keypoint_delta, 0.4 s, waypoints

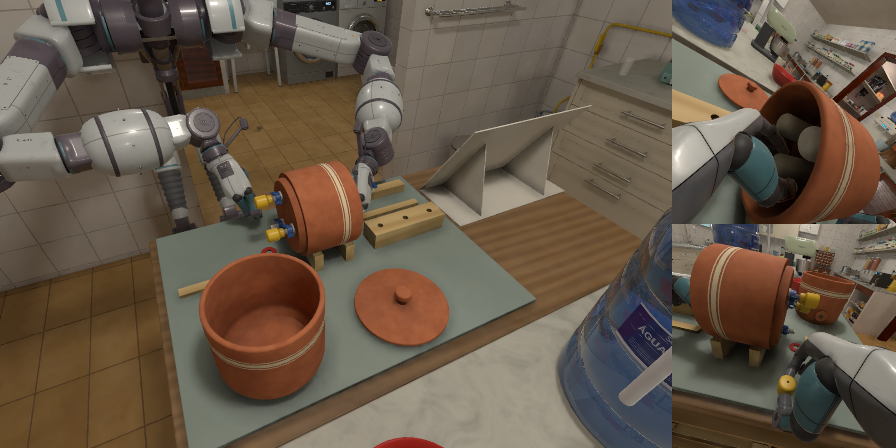R -200 619 786, 33 94 10, 32 -1 -95, 9, tips 24 36 133, 27 77 135, 9 55 81. L -22 570 732, -86 37 -36, -43 -14 89, 41, tips 21 -28 153, 30 -89 154, 5 -91 155. Base. Camera 656, 1 64 77, 100 -2 0

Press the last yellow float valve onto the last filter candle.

R493468479515489514504495531t502516494i503484492m500501498 L501499501507502487494498513t501477494i499517496m500509497 B500500500
